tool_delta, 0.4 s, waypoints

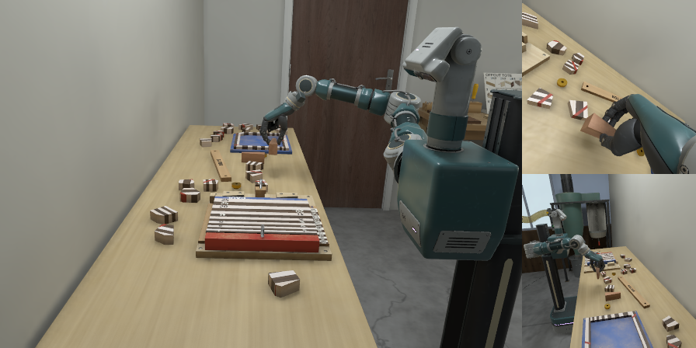R 57 369 1485, 0 100 0, -99 0 11, 18, tips 15 31 124, 24 64 125, 6 63 125, -10 42 56, -22 41 51. Base. Camera 1316, 1 32 95, 100 -3 0

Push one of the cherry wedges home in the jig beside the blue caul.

R592518500500501444485t501514495i499493498m499494497r500500500l500500500 B500500500
